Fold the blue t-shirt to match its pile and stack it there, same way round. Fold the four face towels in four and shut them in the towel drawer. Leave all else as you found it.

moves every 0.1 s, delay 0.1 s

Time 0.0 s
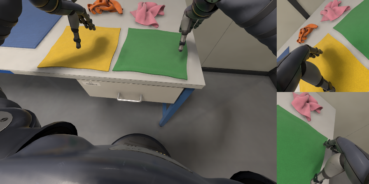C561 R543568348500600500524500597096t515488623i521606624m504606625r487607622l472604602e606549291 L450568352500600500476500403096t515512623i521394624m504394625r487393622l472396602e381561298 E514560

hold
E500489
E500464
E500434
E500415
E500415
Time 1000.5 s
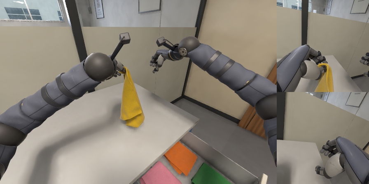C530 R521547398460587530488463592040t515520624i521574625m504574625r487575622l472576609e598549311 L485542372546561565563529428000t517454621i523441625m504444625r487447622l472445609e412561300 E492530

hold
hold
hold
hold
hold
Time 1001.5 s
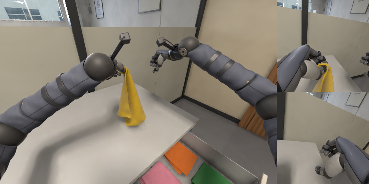C530 R521547398460587530488463592040t515520624i521574625m504574625r487575622l472576609e598549311 L485542372546561565563529428000t517454621i523441625m504444625r487447622l472445609e412561300 E492530

hold
hold
hold
hold
hold
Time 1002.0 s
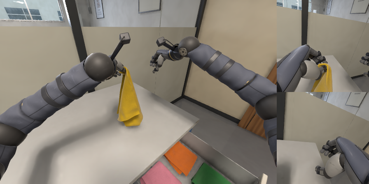C530 R521547398460587530488463592040t515520624i521574625m504574625r487575622l472576609e598549311 L485542372546561565563529428000t517454621i523441625m504444625r487447622l472445609e412561300 E492530

hold
hold
hold
hold
hold
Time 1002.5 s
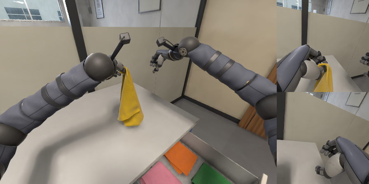C530 R521547398460587530488463592040t515520624i521574625m504574625r487575622l472576609e598549311 L485542372546561565563529428000t517454621i523441625m504444625r487447622l472445609e412561300 E492530

hold
hold
hold
hold
hold
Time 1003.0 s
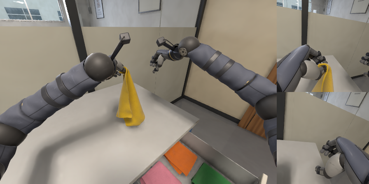C530 R521547398460587530488463592040t515520624i521574625m504574625r487575622l472576609e598549311 L485542372546561565563529428000t517454621i523441625m504444625r487447622l472445609e412561300 E492530

hold
hold
hold
hold
hold
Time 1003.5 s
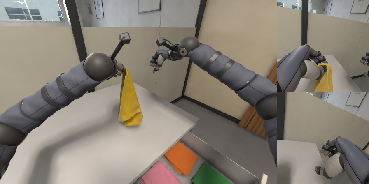C530 R521547398460587530488463592040t515520624i521574625m504574625r487575622l472576609e598549311 L485542372546561565563529428000t517454621i523441625m504444625r487447622l472445609e412561300 E492530

hold
hold
hold
hold
R503501499499501502500 L500498500499500502500
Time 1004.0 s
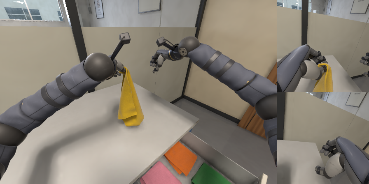C530 R521547398460587530488463592040t515520624i521574625m504574625r487575622l472576609e598549311 L485542372546561565563529428000t517454621i523441625m504444625r487447622l472445609e412561300 E492530

R506503498499502503500e507500496 L499496499498500503500
R509505497498502505500 L498494499497500504500
R511507495497503507500 L497493499496500505500
R513510493497504509500 L496492499495500507500
R514513491497505511500 L496491499494500508500
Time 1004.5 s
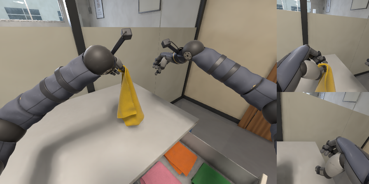C530 R525550396453584529496465594040t515520624i521574625m504574625r487575622l472576609e603550309 L483540372541567561561530427000t517454621i523441625m504444625r487447622l472445609e413558300 E492530

R514515489496505511500 L496491499494500509500
R513516489496504511500 L496490499494500510500
R511517489496503512500 L496491499494500510500
R510518489496502512500i500499500 L496492500493500509500
R508520488496501512500 L496492500493500509500
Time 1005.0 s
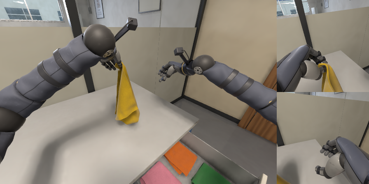C530 R532558390438574528510473596040t515520624i521574625m504574625r487575622l472576609e613558302 L481536371528580552556531423000t517454621i523441625m504444625r487447622l472445609e416549301 E492530

R506521486496501512500m500499500r500499500 L497492500494500510500
R503523484495501512500 L497492499494500510500e507482498
R500524483495500512500t500501500m501500500l500499500 L497493499494500510500e506477496
R497525482495500512500m500499500 L496494500494500510500e505474494
R494525480495501512500m500501500r500499500 L497494500494500510500e507475494
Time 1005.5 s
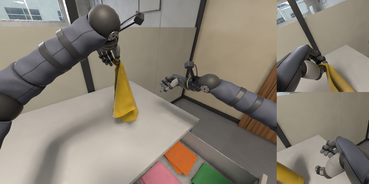C530 R533570382423560523517484597039t515520624i521574625m504574625r487574622l472576609e621565293 L478533371512590542550531419000t517454621i523441625m504444625r487447622l472445609e421538300 E492530

R492526479495501511500t501505499i500497500m500499500 L497494500495500509500e509480496
R491525480495500511500t501500500i501500500m500501500l500499500 L497495500495500509500
R491522483495500509500t500504500i500498500m500499500 L498496501496500508500
R492519486496500507500t500498500i500501500 L499497501497500506500
R494514489497500505500t500499500 L499498500498500505500
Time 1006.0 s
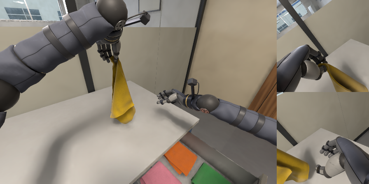C530 R528583371413546519520497598034t515523624i521572625m504573625r487573622l472575609e625572286 L476530371497594533545531416000t517454621i523441625m504444625r487447622l472445609e425529298 E492530

R495509492498500504500e501502497 L499498500498500504500e503492497
R497504496
hold
hold
R500500500
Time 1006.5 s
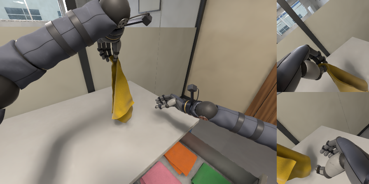C530 R527586369411542518520500598036t515522624i521573625m504573625r487573622l472575609e626574284 L476530371492595531543531415000t517454621i523441625m504444625r487447622l472445609e427526298 E492530

hold
hold
hold
hold
hold
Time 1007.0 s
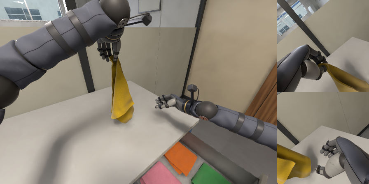C530 R527586369411542518520500598036t515522624i521573625m504573625r487573622l472575609e626573284 L476530371493595531543531415000t517454621i523441625m504444625r487447622l472445609e427526297 E492530

hold
hold
hold
hold
hold
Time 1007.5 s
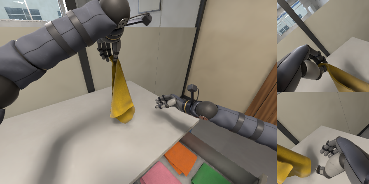C530 R527586369411542518520500598036t515522624i521573625m504573625r487573622l472575609e626573284 L476530371493595531543531415000t517454621i523441625m504444625r487447622l472445609e427526297 E492530

hold
hold
hold
hold
hold
